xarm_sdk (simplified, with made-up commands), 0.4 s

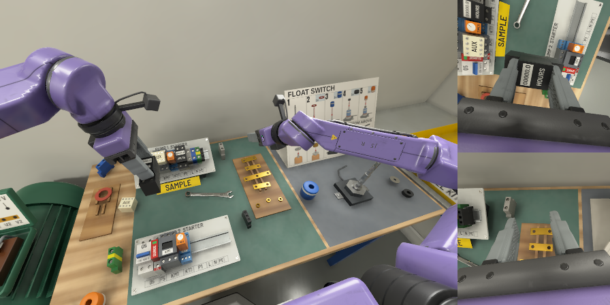R 554 -247 179, 75 16 -64, 20 -98 0, 46. L 444 89 257, 1 -21 -98, -100 -1 0, 44. Base. Camera 127 -22 585, 67 -19 -72, -28 -96 0
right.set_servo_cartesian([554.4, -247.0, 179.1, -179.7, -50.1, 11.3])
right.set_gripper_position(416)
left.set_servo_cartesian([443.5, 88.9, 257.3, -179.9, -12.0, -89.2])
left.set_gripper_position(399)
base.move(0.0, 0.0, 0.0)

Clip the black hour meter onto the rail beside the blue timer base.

right.set_servo_cartesian([554.5, -246.9, 179.0, -179.7, -50.1, 11.3])
left.set_servo_cartesian([344.8, 23.3, 222.2, -179.9, -12.2, -89.9])
left.set_gripper_position(309)
